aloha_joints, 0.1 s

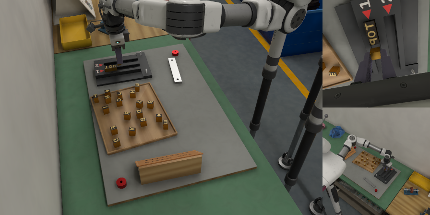R joints -19 104 104 94 76 75 -69, 728 -242 80, 0 -2 -100, -4 -100 2, 18. Torso joints 626. Base. Camera 822 780 772, -17 -71 -68, -96 26 -3
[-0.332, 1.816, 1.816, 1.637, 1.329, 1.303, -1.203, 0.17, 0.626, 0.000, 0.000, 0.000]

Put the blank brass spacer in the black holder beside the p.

[-0.328, 1.801, 1.831, 1.635, 1.344, 1.289, -1.206, 0.00, 0.626, 0.000, 0.000, 0.000]
